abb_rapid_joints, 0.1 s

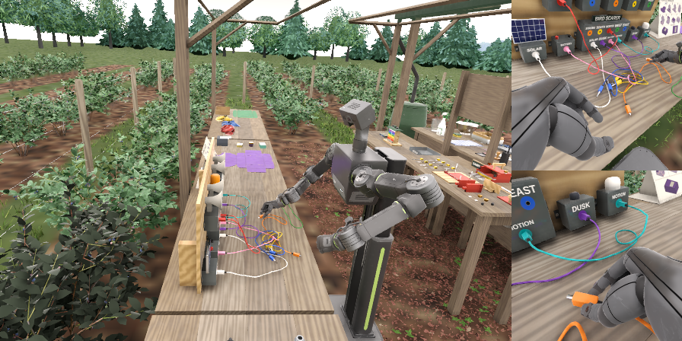R joints 14 48 -55 121 -14 -71 140, 469 -183 845, 55 44 -72, 58 -81 -5, 3, tips 12 27 105, 13 47 106, 5 38 53, -8 34 48, -18 35 43. L joints 39 117 -72 115 -18 55 141, 272 373 1021, -36 -66 -66, -93 34 18, 11, tips 12 -23 105, 13 -56 105, 5 -37 62, -8 -34 56, -18 -33 50. Torso joints 758. Base. Camera 668 1474 1739, -8 -93 -35, -100 7 5
T_ROB_R: MoveAbsJ [14.0,48.2,-54.7,120.8,-13.8,-70.8,139.9], vmax, fine, tool0;
T_ROB_R: g_MoveTo 3.1;
T_ROB_R: Set_thumb [12.3,26.9,104.6];
T_ROB_R: Set_index [13.3,47.5,105.8];
T_ROB_R: Set_middle [5.3,37.8,52.9];
T_ROB_R: Set_ring [-8.0,34.4,47.5];
T_ROB_R: Set_little [-18.1,34.7,43.1];
T_ROB_L: MoveAbsJ [38.6,116.6,-72.3,114.9,-18.4,54.8,140.8], vmax, fine, tool0;
T_ROB_L: g_MoveTo 10.9;
T_ROB_L: Set_thumb [12.0,-22.8,104.6];
T_ROB_L: Set_index [13.2,-56.0,105.3];
T_ROB_L: Set_middle [5.1,-36.7,62.1];
T_ROB_L: Set_ring [-8.3,-33.7,55.6];
T_ROB_L: Set_little [-18.0,-33.0,50.2];
Set_torso [758.4];
Set_base [0.0,0.0,0.0];

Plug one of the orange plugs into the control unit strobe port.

T_ROB_R: MoveAbsJ [18.3,51.5,-50.6,126.1,-1.1,-65.6,139.8], vmax, fine, tool0;
T_ROB_R: g_MoveTo 0.0;
T_ROB_R: Set_thumb [14.4,38.6,100.9];
T_ROB_R: Set_index [15.5,35.2,101.3];
T_ROB_R: Set_middle [5.3,37.7,52.8];
T_ROB_R: Set_ring [-8.1,34.5,47.3];
T_ROB_R: Set_little [-17.7,34.0,43.7];
T_ROB_L: MoveAbsJ [38.6,116.5,-72.4,114.9,-18.5,54.7,140.7], vmax, fine, tool0;
T_ROB_L: g_MoveTo 10.4;
T_ROB_L: Set_thumb [12.2,-22.9,104.6];
T_ROB_L: Set_index [13.1,-55.4,105.3];
T_ROB_L: Set_middle [5.1,-36.7,62.2];
T_ROB_L: Set_ring [-8.4,-33.8,55.0];
T_ROB_L: Set_little [-17.8,-33.0,50.2];
Set_base [-0.1,0.0,0.0];
